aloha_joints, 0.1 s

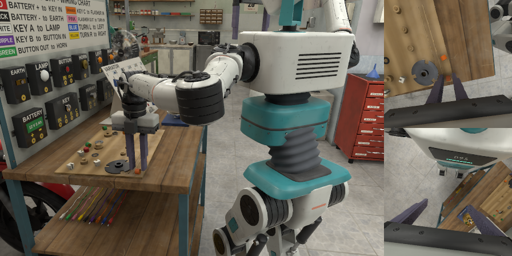R joints 150 15 -100 88 -33 98 -107, 305 -22 1222, 0 0 -100, 0 100 0, 128. L joints 96 144 -102 136 81 -87 -44, 107 499 855, 0 0 -100, -59 -81 0, 26. Torso joints 334. Base. Camera -633 664 1264, 85 -40 -36, -42 -91 1
[1.667, 2.513, -1.777, 2.368, 1.407, -1.522, -0.761, 0.21, 2.612, 0.254, -1.749, 1.541, -0.573, 1.718, -1.870, 1.00, 0.334, 0.000, 0.000, 0.000]

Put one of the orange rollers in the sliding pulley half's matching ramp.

[1.658, 2.512, -1.777, 2.369, 1.408, -1.512, -0.759, 0.21, 2.612, 0.253, -1.748, 1.539, -0.572, 1.719, -1.870, 1.00, 0.333, 0.000, 0.000, 0.000]
